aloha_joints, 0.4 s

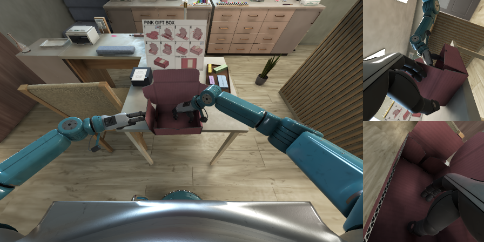R joints 60 21 -67 81 66 -55 -21, 516 -9 797, 1 0 -100, 34 94 1, 61, tips 16 11 124, 21 87 125, 4 87 125. L joints 12 57 -25 107 129 -34 -109, 457 195 871, 54 -46 -70, -4 82 -56, 57, tips 15 -11 125, 21 -83 125, 4 -82 124. Torso joints 280. Base. Head 0 56. Camera 148 0 1323, 56 0 -83, 0 -100 0
[0.211, 0.989, -0.434, 1.876, 2.246, -0.594, -1.898, 0.59, 0.015, -0.011, 0.125, 0.021, -0.083, 0.125, 0.004, -0.082, 0.124, 1.049, 0.359, -1.177, 1.412, 1.155, -0.957, -0.367, 0.63, 0.016, 0.011, 0.124, 0.021, 0.087, 0.125, 0.004, 0.087, 0.125, 0.280, 0.000, 0.000, 0.000, 0.001, 0.976]

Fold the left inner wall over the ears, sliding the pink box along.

[0.704, 0.888, -0.745, 1.660, 2.090, -0.879, -1.465, 0.60, 0.015, -0.010, 0.125, 0.021, -0.083, 0.125, 0.003, -0.083, 0.125, 1.035, 0.357, -1.187, 1.389, 1.150, -0.948, -0.383, 0.68, 0.015, 0.008, 0.125, 0.021, 0.087, 0.126, 0.004, 0.087, 0.125, 0.279, 0.000, 0.000, 0.000, -0.001, 0.976]
